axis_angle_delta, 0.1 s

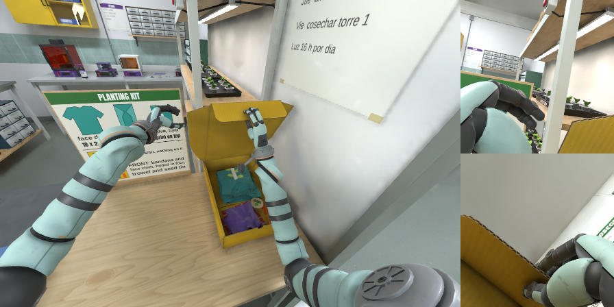R 533 -310 1211, 94 3 34, -34 6 94, 0, tips 13 41 103, 17 51 104, 2 51 105. L 632 -120 1189, 27 -90 -35, -89 -10 -44, 44, tips 13 -11 104, 18 -68 105, 4 -68 105. Base. Head -27 30. Camera 131 -41 1403, 71 -39 -58, -45 -89 5

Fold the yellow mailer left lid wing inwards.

right position: 0.1 -0.1 -0.1; rotation: 0.61 0.75 0.24 0.2; thumb: 0.2 1.6 -0.8; index: 0.0 -0.8 -0.3; middle: 0.2 -1.2 -0.5
left position: 0.0 -2.2 -0.8; rotation: 0.43 -0.14 -0.89 1.2; gripper: 4.5; thumb: 0.0 0.0 0.0; index: 0.0 0.0 0.0; middle: 0.0 0.0 0.0
base: 0.0 0.0 0.0
